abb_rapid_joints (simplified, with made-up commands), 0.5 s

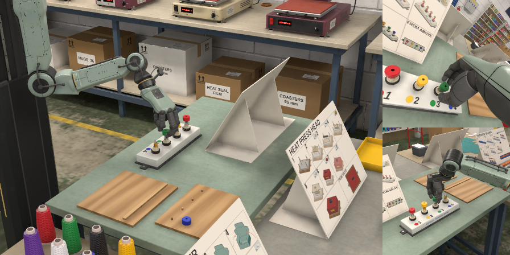R joints -39 -7 112 -28 -82 50, 459 198 97, 0 0 -100, 97 -23 0, 34, tips 19 30 148, 31 82 150, 8 83 150, -13 48 79. Torso joints 836. Base. Camera 1587 -1248 988, -52 74 -43, 82 57 -2
MoveAbsJ [-38.9,-6.7,112.2,-28.5,-81.9,50.2], v10, fine, tool0;
g_MoveTo 33.9;
Set_thumb [18.7,29.6,148.3];
Set_index [31.1,82.5,149.8];
Set_middle [8.5,82.8,149.8];
Set_ring [-13.3,48.3,79.0];
Set_torso [836.1];
Set_base [0.0,0.0,0.0];

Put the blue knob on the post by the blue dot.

MoveAbsJ [-38.9,-6.5,113.3,-28.4,-82.9,49.6], v20, fine, tool0;
g_MoveTo 34.1;
Set_thumb [19.3,29.2,148.1];
Set_index [31.1,82.3,149.8];
Set_middle [8.5,82.7,149.8];
Set_ring [-13.3,48.0,79.0];
Set_base [0.1,-0.1,0.0];
